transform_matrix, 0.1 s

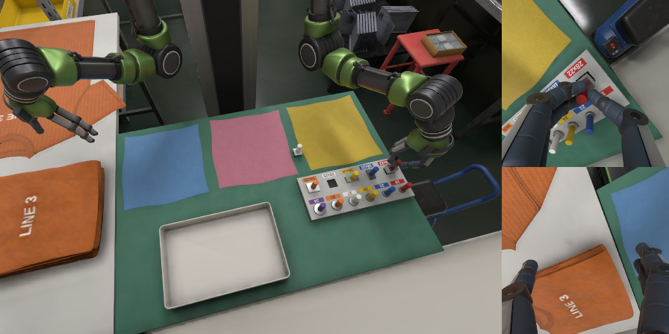R 258 -497 149, 0 0 -100, 34 94 0, 126, tips 0 -75 146, 12 74 147, -12 74 147. L 524 398 76, -5 -7 -100, 72 69 -8, 2, tips 0 10 145, 12 -7 146, -12 -11 146. Base. Camera 758 -100 707, -45 11 -89, 23 97 0
right matrix: -0.939 0.345 0.003 0.258 0.345 0.939 -0.001 -0.497 -0.003 0.001 -1.000 0.149; gripper: 0.126; thumb: 0.000 -0.075 0.146; index: 0.012 0.074 0.147; middle: -0.012 0.074 0.147
left matrix: -0.695 0.718 -0.046 0.524 0.719 0.692 -0.070 0.398 -0.018 -0.081 -0.997 0.076; gripper: 0.002; thumb: 0.000 0.010 0.145; index: 0.012 -0.007 0.146; middle: -0.012 -0.011 0.146
base: 0.000 0.000 0.000

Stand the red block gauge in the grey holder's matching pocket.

right matrix: -0.939 0.345 0.003 0.258 0.345 0.939 0.001 -0.498 -0.002 0.001 -1.000 0.148
left matrix: -0.695 0.718 -0.046 0.523 0.719 0.692 -0.071 0.398 -0.019 -0.082 -0.996 0.073; gripper: 0.000; thumb: 0.000 -0.003 0.139; index: 0.012 0.001 0.143; middle: -0.012 0.003 0.140
